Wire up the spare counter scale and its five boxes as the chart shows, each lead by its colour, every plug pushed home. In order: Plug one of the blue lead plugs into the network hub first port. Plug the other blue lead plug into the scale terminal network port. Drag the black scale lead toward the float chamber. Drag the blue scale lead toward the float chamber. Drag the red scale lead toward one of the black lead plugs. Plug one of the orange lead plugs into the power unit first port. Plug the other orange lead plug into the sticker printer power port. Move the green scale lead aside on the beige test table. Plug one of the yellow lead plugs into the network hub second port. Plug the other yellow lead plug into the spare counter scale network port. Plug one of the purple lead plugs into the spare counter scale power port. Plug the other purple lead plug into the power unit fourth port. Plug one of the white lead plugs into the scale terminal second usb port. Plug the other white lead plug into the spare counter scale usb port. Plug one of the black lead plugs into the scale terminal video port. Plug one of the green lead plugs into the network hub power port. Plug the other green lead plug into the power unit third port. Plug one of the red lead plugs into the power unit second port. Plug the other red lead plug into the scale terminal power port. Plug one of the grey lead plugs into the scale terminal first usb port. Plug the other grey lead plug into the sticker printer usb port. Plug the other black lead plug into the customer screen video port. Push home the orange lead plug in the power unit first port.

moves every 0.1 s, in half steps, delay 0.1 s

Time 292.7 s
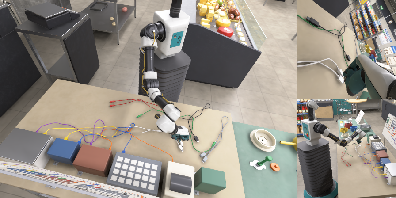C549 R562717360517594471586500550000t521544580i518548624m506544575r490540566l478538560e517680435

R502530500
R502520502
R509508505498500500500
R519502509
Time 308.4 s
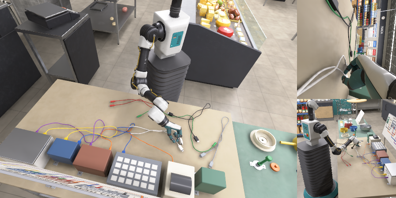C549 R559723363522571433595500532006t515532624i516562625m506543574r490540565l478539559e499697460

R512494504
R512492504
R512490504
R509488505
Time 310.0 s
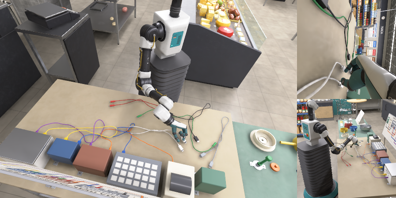C549 R566722365522571433595500532009t515530624i515564625m506543574r490540566l478539560e507699460

hold
hold
hold
hold
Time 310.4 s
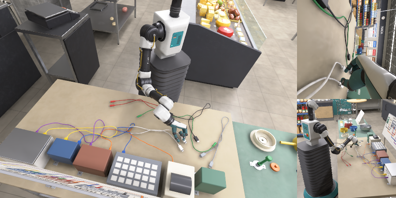C549 R566722365522571433595500532009t515529624i515564625m506543574r490540566l478539560e507699460

hold
hold
hold
R503498505501492496500t500501500i500498500
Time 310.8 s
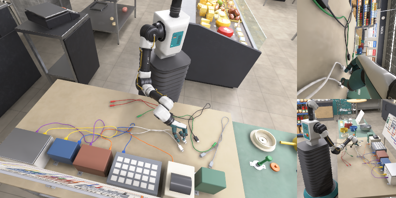C549 R566722365523571433595500532009t515529624i515564626m506543574r490540566l478539560e507699460

R505500507503486492500t500507498i501492498m500500499r500500499l501500499
R507500507503482492500t501513497i502487496m500500497r500500497l501500497
R509500505503480492500t501514496i502486495m500500497
R509500505503484490500t501508498i501491497m500500497r500500497l501500497
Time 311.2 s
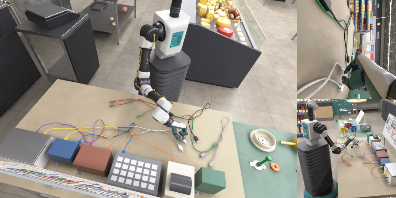C549 R568722366534570438590494543000t516540622i517553623m506543572r490540563l479539557e504697457

R509502505505488491500t499491503i498511503m500500502r500500502l500500502
R509502505505494493500i498514504r500500502l500500502
R509502505i497516504
R509504505i498511503m500500501r500500502l500500501
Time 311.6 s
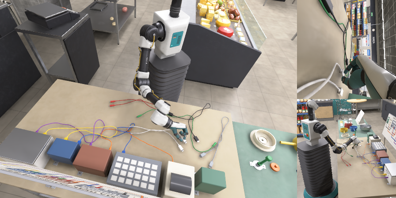C549 R570723367541570441588488547006t515532624i515564626m506543574r490540565l479539558e503696456

R509502505i499504501l500500501
R505500505i500497499
R503500505497500504500i501494499
R503502505495500507500
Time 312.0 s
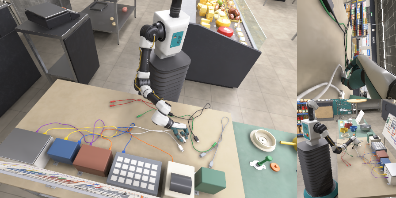C549 R571724367541570442588489547008t515531625i515566626m506543574r490540566l479539559e504696456

R504502503494500511500
R504502503494500513500
R502500502492500511500t501500500
R502500502495500507500
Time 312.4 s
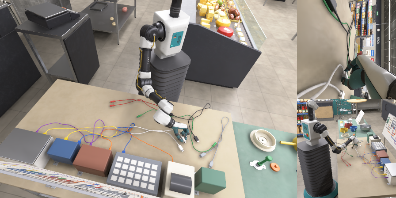C549 R571725367535571439588497547007t514531625i515562626m506543574r490540566l479539559e507697457

hold
hold
R502498502505500509500i500500499
R504494501510500518500
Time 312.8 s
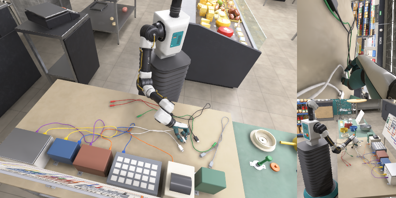C549 R571725367532572438588501547007t515531625i515563626m506543574r490540566l479539559e509697457

R506492499517502525500i500499499
R504492499518502527500
R504490501516502527500
R504492501513502522500
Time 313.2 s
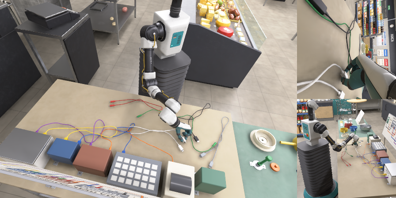C549 R571724367518583447587511547007t515531625i515562625m506543574r490540566l479539559e519694452

R504494503508502513500
hold
R500496502i500500501
hold
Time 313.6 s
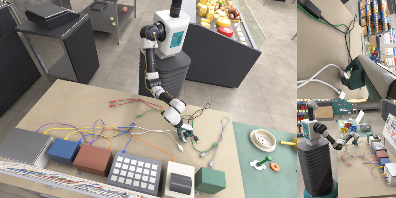C549 R572724367513586450587514547006t515531625i515562625m506543574r490540566l479539559e522693451

Ri500501501
hold
hold
R504498501
hold
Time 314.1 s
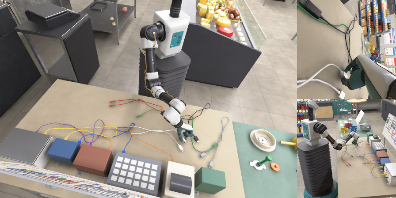C549 R571724367513586450587514547006t515531625i516562626m506543574r490540566l479539559e522693450

hold
Ri499502500
hold
Rt500506500i500495500
hold
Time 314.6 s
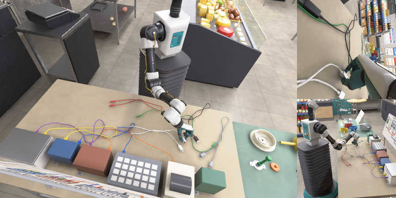C549 R572724367513586450587514547006t515531625i515562625m506543574r490540566l479539559e523692450

Rt500506500i501494500
Rt500502499
Rt501508497i502491497m500500499r500500499l500500499
R500498502t502515494i503485494m500500497r500500497l500500497
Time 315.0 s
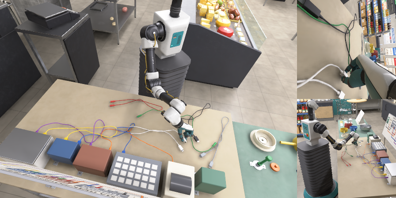C549 R572724367513586450587514547001t515535625i516559626m506543574r490540566l479539559e523692450

Rt502518493i503482492l501500497
Rm500500497r500500497
R500488502502500500500t501512496i501488496m500500497r500500497l501501498
R498472502504500501500t501507498i501493498m500500497l501501498
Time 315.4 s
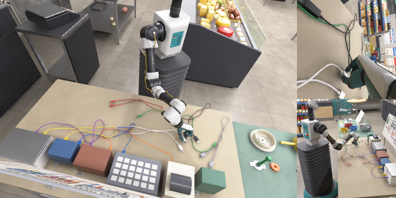C549 R572724367513586450587514547000t515536624i516557625m506544571r490540563l479539557e523693450

R493450503508500499500t501508498m500500497r500500497l500500498
R485432506512500500500m500500497r500500497l500500498
R473416508516500500500m500500497l500500498
R460408513522498499500t501509497i501491497m500500497r499501498l500501498
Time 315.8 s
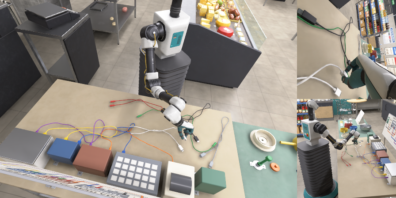C549 R570716368513588455587511548000t515535624i516558626m507544567r491540560l479540554e521690447

R456412512524498499500t501511497i502489496m500500497
R458426510528498500500t501513496i502487495m500501498r500501498l500501499
R473450508524498501500t502514495i503486495m500501498r500501499l500501499
R487474504t502516494i503485494r500501499
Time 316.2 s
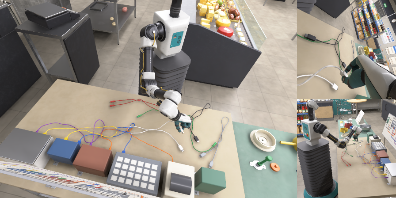C549 R561698370514595473587502550000t515535624i516557625m507545564r490541557l479541552e513682436

Rt501511497i501490497r500501499l500501499
R501498504t501508498i500492498r500501499
Rr500502499
Rm500500501
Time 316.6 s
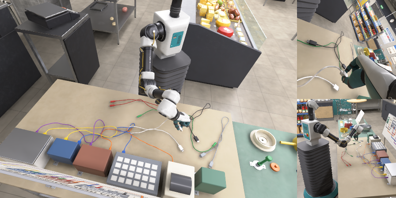C549 R560697371513596476586501550001t515536624i516558626m507545563r490542556l478542551e512681436

Rr499501500l500500501
R502498502495502505500
R503498505488506514500
R505500505481508524500
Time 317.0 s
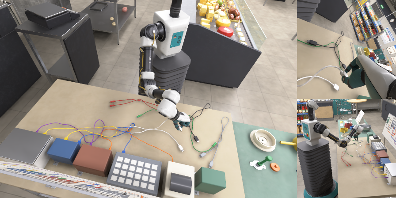C549 R560697371511596474587504549001t515535624i516558626m507545564r489543556l478542551e515682437

R503502505478510527500t502509497i502491496
R500504502480510529500t502511497i502489496
R498506498480510529500t502513496i502488496m500500499l501500499
R499506496479510531500t502515495i502486495
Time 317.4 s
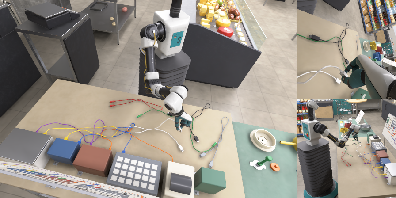C549 R559698370493592462587524542001t515535624i516557626m507545564r489543556l478542552e523685441

R497508495479510531500t502516494i503484494
R497510495481510532500t502517494i503483493
R495512493481508532500
R495512491483508532500
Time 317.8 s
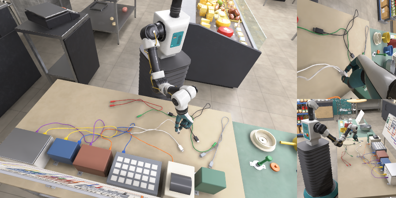C549 R558700369471583451582547532000t516536624i517558626m507545563r489543556l478542551e535686446

R493512491483508532500
R493514491483508534500
R493516491485508534500
R493516491487506535500
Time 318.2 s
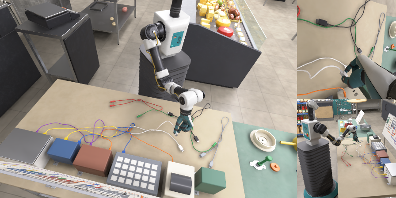C549 R555703366451568445571568521000t516536624i517557626m507545563r489543556l478542551e544686451

R493514491487506535500
R493514491487506535500
R495512491487506533500t502515495i502485494
R495512491489506533500t502514495i502486495
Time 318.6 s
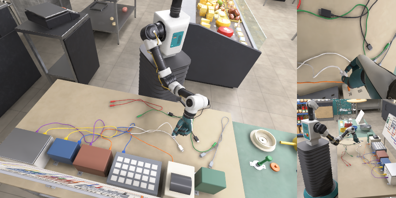C549 R553706364434549443553584511000t516536624i517557626m507545563r489543556l478542551e549685454

R497512493491506535500t502512496i501488496
R497510495493506535500t501507498i500492498
R497508495493506533500
R498506498493504533500i501491497l500500501
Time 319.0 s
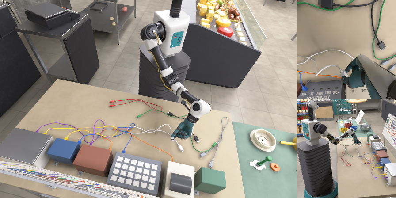C549 R551708362422528444531595504000t516536624i516558626m507545563r489543556l478542551e552683454

R500506500496504532500m500500501
hold
R500498500501502494500
R496498497501502476500
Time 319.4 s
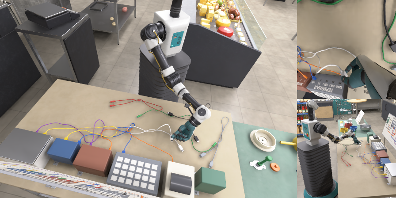C549 R551709361416510446512599501001t516536624i516558626m507545563r489543556l478542551e554680451

R495500495501502468500
R493504493501500466500
R491508491501500466500
R491512489503500466500
